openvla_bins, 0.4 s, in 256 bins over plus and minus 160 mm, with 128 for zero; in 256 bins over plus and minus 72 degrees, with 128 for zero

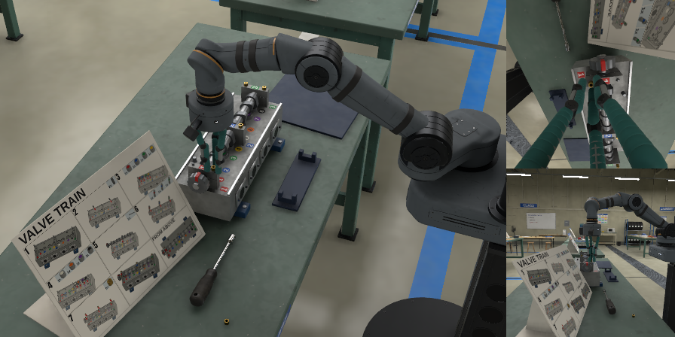R -94 -7 1746, 0 75 66, -97 16 -19, 17. Base. Camera 1320, 1 -75 -66

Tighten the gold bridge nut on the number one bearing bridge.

128 128 128 128 61 70 33 128 128 128
